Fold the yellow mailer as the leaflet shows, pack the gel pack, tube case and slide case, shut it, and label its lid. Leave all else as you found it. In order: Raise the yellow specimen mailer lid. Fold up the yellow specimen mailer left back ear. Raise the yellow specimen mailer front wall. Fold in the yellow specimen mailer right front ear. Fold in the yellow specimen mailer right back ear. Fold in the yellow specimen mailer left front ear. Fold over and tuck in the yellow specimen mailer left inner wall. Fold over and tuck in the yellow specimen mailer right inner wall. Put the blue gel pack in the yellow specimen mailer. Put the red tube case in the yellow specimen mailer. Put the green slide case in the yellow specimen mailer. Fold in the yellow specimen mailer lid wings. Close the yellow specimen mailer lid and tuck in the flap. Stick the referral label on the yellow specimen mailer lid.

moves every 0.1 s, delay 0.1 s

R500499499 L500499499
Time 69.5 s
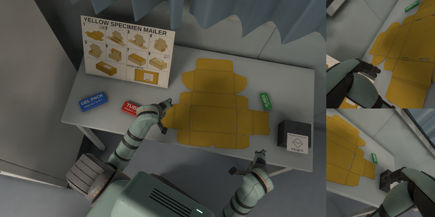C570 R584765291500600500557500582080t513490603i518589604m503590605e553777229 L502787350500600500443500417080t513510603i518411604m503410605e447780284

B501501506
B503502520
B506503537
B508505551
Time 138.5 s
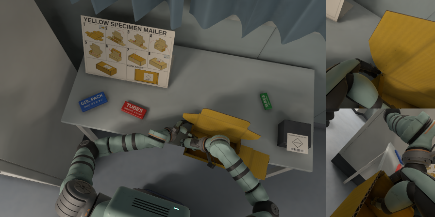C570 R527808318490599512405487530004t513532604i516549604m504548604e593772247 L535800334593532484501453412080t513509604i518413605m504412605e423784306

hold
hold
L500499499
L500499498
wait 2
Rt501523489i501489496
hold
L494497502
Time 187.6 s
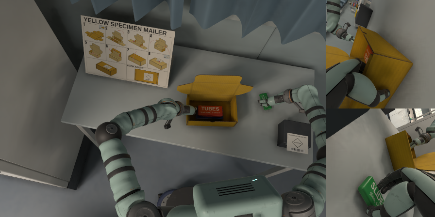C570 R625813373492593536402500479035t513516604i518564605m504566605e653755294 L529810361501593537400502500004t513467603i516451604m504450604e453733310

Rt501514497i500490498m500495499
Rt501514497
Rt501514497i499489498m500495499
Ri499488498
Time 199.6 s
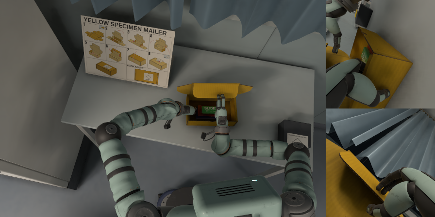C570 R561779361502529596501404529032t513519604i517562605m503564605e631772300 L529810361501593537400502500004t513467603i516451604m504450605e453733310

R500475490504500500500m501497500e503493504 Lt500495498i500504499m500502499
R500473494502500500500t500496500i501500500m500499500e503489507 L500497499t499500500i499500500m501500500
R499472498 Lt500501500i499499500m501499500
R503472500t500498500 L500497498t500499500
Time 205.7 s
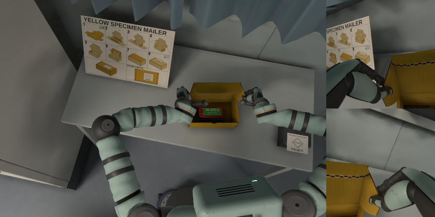C570 R587776364463589525553498585000t519534604i518547607m505539603e655720301 L528776365539589522547501412000t519467604i518454606m504464601e454715310

R489500495499495501500t494498501i501498500m499504501 L504499497t497501500i499501499m500498501
R494501496499496501500t494496501i501498500 L504498496500504499500t495502500i498500499m500497500
R496500496499496501500t494497500i501499500m500505501 L502499496500504499500t496502500i500499499m500496500
Rt494498499i501502500m500504500 Lt496502500i500499500
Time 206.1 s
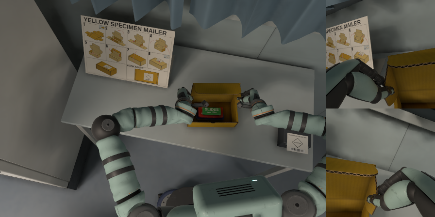C570 R584776363461589523549499587003t521530605i517550607m504542604e655720300 L528776364540589520544501410001t521470604i517451606m504461602e454715310

Rt494497499i501503498m500506500 Lt496503500i500498500m500496501
Rt492497500i501505499m500505501
R498500498t491497499i502504497m500504501 Lt496502499i501499499
Rt492498500i501500497
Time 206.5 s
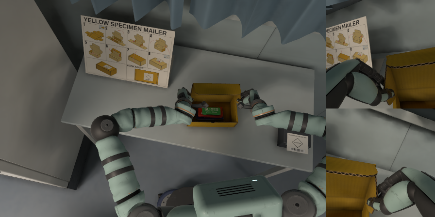C570 R584776362461589523548499588012t516527605i517555607m504548604e655720300 L528776363541589520543500410007t518473605i517449606m504457603e453715310

Rt494499500i501497497m500502501 Lt498501499
Rt500504499i500495498m499500500 Lt498502500i501499499m500497500
Rt503511497i500491499m500498499 L500498498500501500500t497503500i500498499m500493501
R499498497500498500500t503514496i499489498m500496498 L499498497500502500500t496503501m500492502
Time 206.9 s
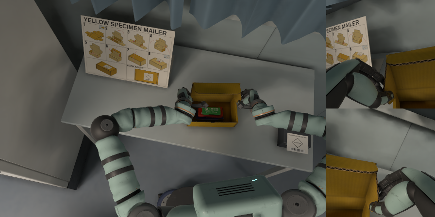C570 R584776362460589522548499588014t511526604i518556605m504549605e655720300 L528776364541589520543500410010t516474604i518447605m504456603e453715310

R499498496500497500500t500505499i500495499m500499500 L499498496500502500500t497504500i500497499m500492502
R498498496t498496501i500500499m500501501 L499498496500502500500m500494501
R502497497500495500500t497494501i501502499m500503501 L495497497500504500500t500503500i501497500m500494501
R508496498500491500500t498496501i500500499m500501501 L490496499500508500500t500501500
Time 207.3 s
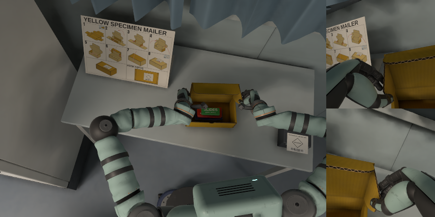C570 R584776361460589522546499589008t513530604i517555605m504548605e656720300 L528776363541589519541500409020t513478604i518443605m504447605e452715309

R511495499501490500500t499497501i500501500m500501501 L488495500501510500500t500502500i501496500m500495500
R512494500502491499500m500501500 L487494501502509501500t500501500i500498500m500498500
R512494500504492497500t500493500i500507501m500507500 L487494501504507502500t500504500i500495500m500495500
R512495501507494496500t501494500m500510500 L487495501507506503500t500502500i500497500m500498500
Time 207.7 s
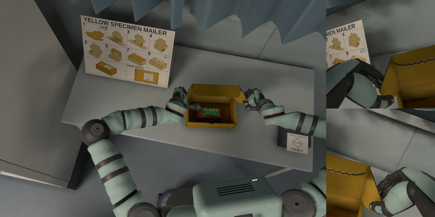C570 R588775361458589517534498594015t511525605i518557605m504549606e661718294 L524775363542589514529502404026t512480604i518439605m504442605e446715306

R511495501509496495500m500508500 L488495502509505505500t500505500i499497500m500495500
R511494502510497494500t501496500i500504500m500507500 L489494502511504506500t500502500i499501500m500498500
R511494502511497494500t501496500i500505500m500505500 L488494502512503506500t500506500i499497500m500494500
R511495501512497494500t501496500m500505500 L488495502512503505500t500501500i500500501m500499500
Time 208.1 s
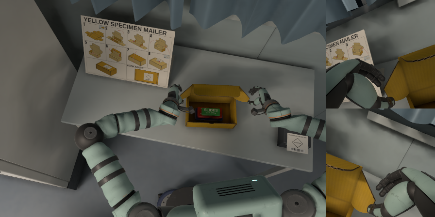C570 R594773363464589527525481595030t512519605i518564605m504560605e664718288 L518772365537590525520519404034t512484604i518437605m504438605e440716302

R510495501512497493500t501495500i500505500m500504500 L488495502512502505500t500506500i500495500m500494500
R511495502512497493500t500497500i500503500m500504500 L489495502512502506500t500501500i501500500m500499500e494503496
R510495502512497494500t500495500i500505500m500505500 L489495502512503506500t500506500i500495500m500494500
R509495502511497494500t500498500i500502500 L490495503512503506500t500501500i500499500m500499500
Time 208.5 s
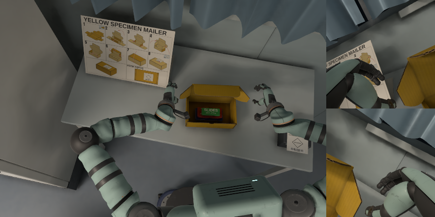C570 R599771364471587540519464591039t513515605i518569605m504564605e666719285 L513771366531587538515535408041t512487604i518434605m503433605e437718301

R507496503511498494500t500494500i500505500m500505500 L493497504512503506500t500506500i500494500m500495500
R503498505512498494500t500497500i500501500m500503500e500505502 L496499505512503506500t501501500i500499500m500499500
R500501507512497494500t500494500i500505500m500505500 L499501506512503506500t501506500i500495500m500495500
R498502508512497493500i500502500m500503500 L502502508512503506500t500502500i500499500m500498500
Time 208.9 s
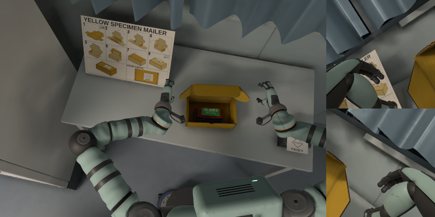C570 R602770366477581554511447584048t512510605i518573605m504570605e667720284 L510770369525582552506552415049t512491604i518430605m503430605e435721299

R496502509512497493500t500493500i500505500m500505500 L503502509512503506500t500505500i500495500m500495500e507511505
R495502509511497494500t500496500i500502500m500502500 L504503508512503505500i500498500m500498500e508510506
R495502508511498495500t500494500i500505500m500506500 L505502508511503505500t500505500i500495500m500495500e508511506
R494502508510498495500i500502500m500502500 L505502508509502505500m500498500
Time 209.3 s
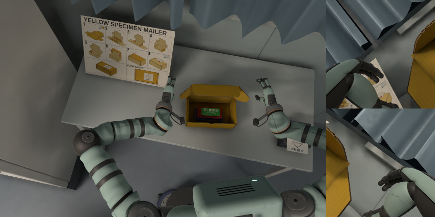C570 R601771371482573566501433574058t512504605i518577605m503574605e666726287 L511771374521573565497567426057t513495604i518426605m503426605e438726301

R493501508507498496500t500493500i500505500m500507500 L506500507507501503500t500504500i500495500m500495500
R491500507m500506500 L509500506t500506500i500494500m500494500
R492498504 L507499504m500494500
R496498501 L503499501
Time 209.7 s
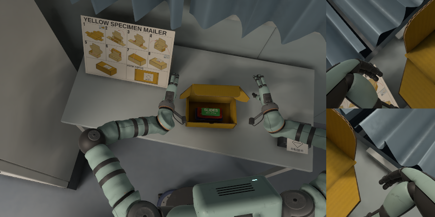C570 R598772375484567573495426567071t512498605i518582605m503580606e663731290 L514772377519567572492574433067t513500604i518421605m503421605e441730303

L500498499
hold
hold
hold
R495498496501501499500 L503499498501501500500
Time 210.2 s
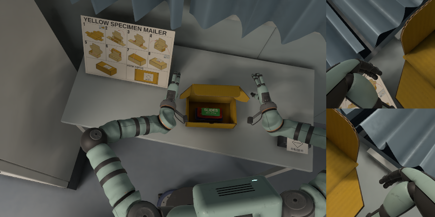C570 R598772376484567573496426567073t512496605i518582605m503582605e663731291 L515772378519567572492574433073t513504604i518418605m503417605e442730304

R491498492 L507499497501502501500
R490498491500501500500 L508499496501502500500
R490498491500501500500t500499500i500501500 L509498495501502500500t500501500i500499500
R490497491500499497500 L509497492501503503500e505495503
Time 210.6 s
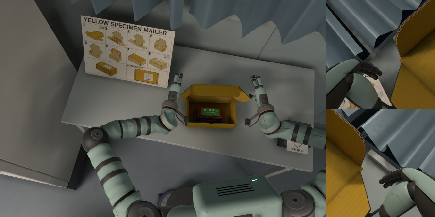C570 R595772374486566573496425567073t512496605i518582605m503582605e662733292 L518772377520566572491575434073t513504604i518418605m503417605e443731304

R491495490500497495500m500501500 L508495489500504505500t500501500i500499500m500499500
R491494490500495493500t501499500 L507494489500505507500
R491495492499495491500t501498500i500501500m500502500 L508495490500505508500t501501500i500499500m500498500
R486495493497496493500 L513495491498504507500t501502500
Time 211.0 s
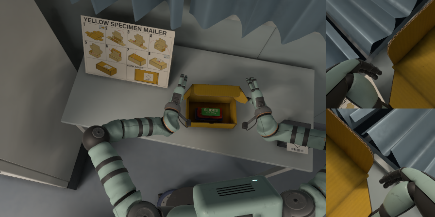C570 R591771370487567573488426566075t512495605i518584605m503583606e662732292 L521771374520567571481574435075t512505604i518416605m503417605e444728305

R481496494496497496500t501501500i500499500m500499500 L518496492496503504500t501500501i500501500m500501500
R482498495495498498500t501504501i500497501e491497512 L517498493495502502500m500501500e512493507
R486499496495499499500t501509502i500494501m500497500e491496511 L513499494495501502500t501495501i500503500m500502500e512492507
R489499497495500499500t501513502i500491501m500496500 L510499496495500502500t501496501i500501500m500501500
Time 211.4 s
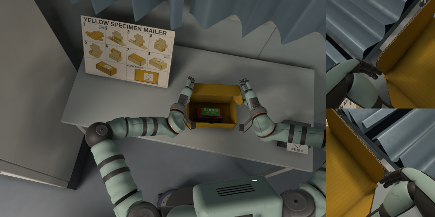C570 R584770368489572568480431569075t512495605i518583606m503583605e659730296 L528771370518572567473569433077t512507604i518417605m503417605e448725308

R491499497495500499500t501508501i500495500m500497500 L508499497495500502500t501492501i500504501m500502500
R491499497495499499500t501509501i500495500m500497500 L507499497495500502500t501489501i500507501m500504500
R492500497495499498500t501507500i500496500m500497500 L506500496496501502500t501491501i500506501m500503500
R494502493499499498500t501507500i500494501m500497500 L504501493500502501500t501489501i500506501m500504500
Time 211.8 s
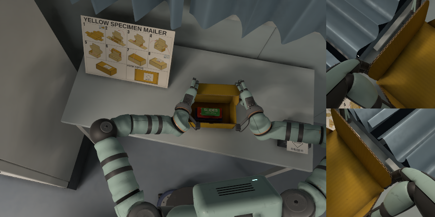C570 R580771367490577563478437574061t512504606i518577606m503580605e657729299 L532771369516577561470563428068t512500605i518421606m503419605e451722309

R497503489504498499500t501507500m500497500 L501503489504502500500i500505500
R498504485506498500500t502506499i500494500 L499505485506502500500t502491500i500506500m500503500
R499506483506498500500m500498500 L498507483506502500500t502493500i500506500e496513498
R499509483505497499500t502505499i500494499 L498509483505502501500t502493499i500507500m500502500e497511498
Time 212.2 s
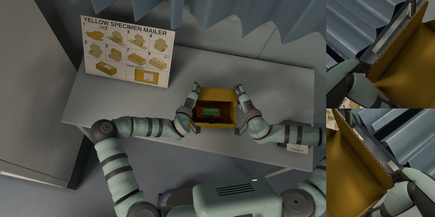C570 R579773363490575565475435572054t511509606i517575607m503576605e657731298 L533773365517575564468565432057t511493606i517423606m503422605e450725309

R499511484504497498500t502506499i500493499m500496499 L499510484503503502500t502494499i500507500m500503500e497510498
R499512485502497497500t502507498i500492499m500494499 L499512485502503503500t502494499i500507500m500504500e497510498
R500514486500496496500t502510498i500489499m500491499 L498515486501504504500t502493499i500509500m500506500e498507499
R500515487500495495500m500492500 L498516488500505504500t502490498i500511499m500508499e499504499
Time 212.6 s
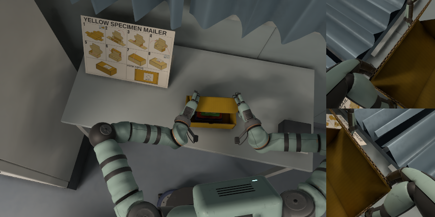C570 R579777356489572569470432567045t512513605i517570605m504572605e659735296 L532777359517572567463568437048t512488605i517427606m503426605e449729308

R500515489500495495500t501505499m500494500 L498515489500505504500i500510499m500508499e499503499
R500509493t501502500m500496500 L498508493500503503500t501494499m500506500
R500502497500499499500t501499500i501496500 Lt501497499m500504500
Rt501498500i501498500m500499500 Lt501500500i500504500
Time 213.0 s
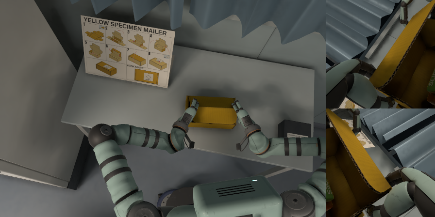C570 R579783352489573568462434565034t512518604i517564605m504564605e660737294 L532784354518573566455566440035t512482604i517434605m503435605e448730308

Lt501501500
Rt501498500i500499500m500501500 Lt501502500i500502500m500499500
L500499499i500501500
Lt501501500
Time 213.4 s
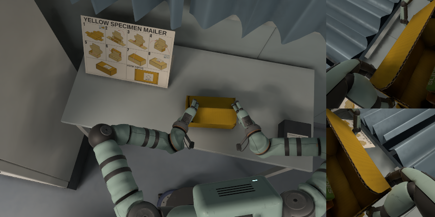C570 R579784352489573568462434565036t511515604i518564605m504564605e660737294 L532784354517573566455566439036t512485604i517435605m503436605e448730308

L499497499
Rt501499500 L494486501496498499500t501500500
Ri500500501 L490474503490495499500t501500500i500499500
L496468501482491498500t500501500i500498500m500499500e501461500
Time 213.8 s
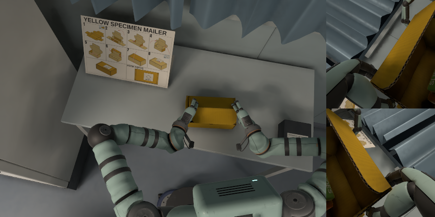C570 R579783352489573568462434565037t511515604i518565605m504564605e660737294 L530780355517576563457563435038t512486604i517435605m503435605e446725307

Rt501499501i500499500 L504469498476488497500t500503500i500497500m500498500e511456503
L511474496474487498500t500508500i500492500m500492500e520459505
L516480496474487498500t501503500i500498500m500498500e526464506
L523490495474488497500t501507501i500495500m500494501e533473508
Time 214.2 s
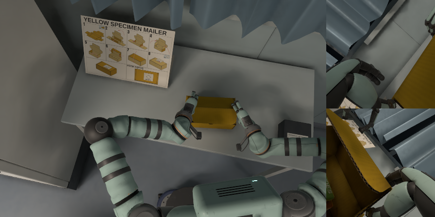C570 R579783352489573568462434565038t511514604i518565606m504564605e660737294 L532769354511593536472537411047t512490604i517430605m503431605e454707308

L530501494474488497500t501502501i500499500m500499501
L534510494477489498500t500505500i500496500m500495500
L533516494480490498500t500501500i500499500m500498500
L523517495487494498500i500499500
